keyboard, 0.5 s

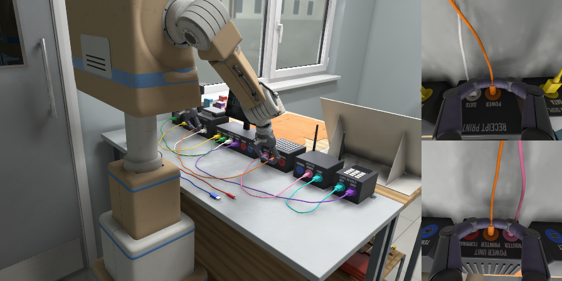R 243 540 1173, 21 96 18, -65 1 76, 1, tips 0 -10 130, 0 8 131. L -66 539 1532, 21 96 17, -64 0 77, 2, tips 0 10 130, 0 -8 130. Base. Camera 1373, 1 36 93, 100 -2 0

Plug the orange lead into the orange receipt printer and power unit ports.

R> a3 f2 s2 x1 thumb 0 -1 0 index 0 2 1 L> a3 f1 s3 x2 index 0 -1 0
